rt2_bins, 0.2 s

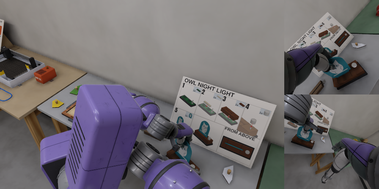R 355 -10 244, 0 0 -100, 100 0 0, 96, tips 15 -12 123, 21 106 124, 4 106 125, -13 107 122. L 499 184 143, 10 7 -99, -96 -26 -12, 0, tips 15 -42 124, 24 -54 126, 7 -55 125, -10 -44 56. Base. Camera 145 -329 892, 26 74 -62, 94 -35 -2

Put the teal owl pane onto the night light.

0 128 128 128 128 128 128 0 128 128 128 128 128 128 128 128 128 128 128 128 128 129 124 123 127 128 255 128 128 128 128 128 128 128 128 128 128 128 128 128 128 128
